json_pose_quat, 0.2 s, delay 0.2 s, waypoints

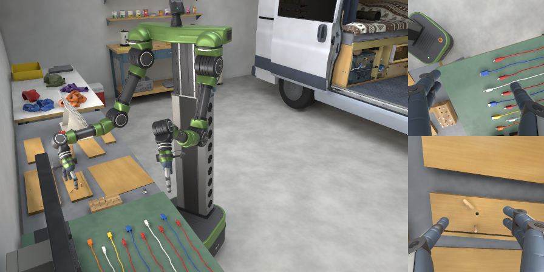R 614 -340 62, 0 0 -100, -34 -94 0, 97, tips 0 -58 146, 12 56 147, -12 56 147. L 577 272 238, -3 4 -100, 82 57 -1, 125, tips 0 72 145, 12 -70 147, -12 -71 146. Base. Camera 1589 999 1045, -79 -43 -43, -47 88 -1
{"right": {"position": [0.614, -0.340, 0.062], "rotation": [0.001, 0.985, -0.175, 0.000], "gripper": 0.097, "thumb": [0.000, -0.058, 0.146], "index": [0.012, 0.056, 0.147], "middle": [-0.012, 0.056, 0.147]}, "left": {"position": [0.577, 0.272, 0.238], "rotation": [0.023, -0.461, -0.887, -0.008], "gripper": 0.125, "thumb": [0.000, 0.072, 0.145], "index": [0.012, -0.070, 0.147], "middle": [-0.012, -0.071, 0.146]}, "base": [0.000, 0.000, 0.000]}

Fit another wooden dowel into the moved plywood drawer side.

{"right": {"position": [0.623, -0.334, 0.054], "rotation": [-0.002, 0.992, -0.123, 0.003], "gripper": 0.065, "thumb": [0.000, -0.042, 0.140], "index": [0.012, 0.039, 0.139], "middle": [-0.012, 0.039, 0.139]}, "left": {"position": [0.576, 0.272, 0.238], "rotation": [0.027, -0.461, -0.887, -0.014]}}
